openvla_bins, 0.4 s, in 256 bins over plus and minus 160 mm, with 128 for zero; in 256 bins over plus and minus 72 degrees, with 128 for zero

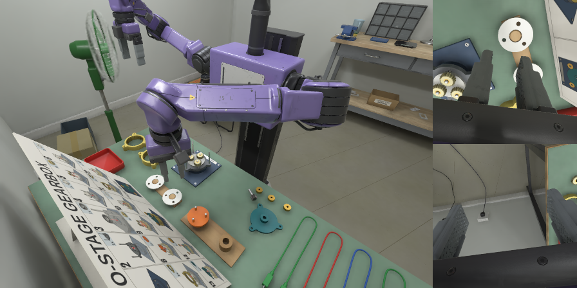R -321 -332 785, -3 77 64, 75 44 -49, 94. L -113 78 535, -3 76 65, -95 19 -26, 30. Camera 501, 3 -77 -64

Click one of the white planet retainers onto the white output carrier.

128 128 128 128 128 128 255 126 132 127 128 128 128 82
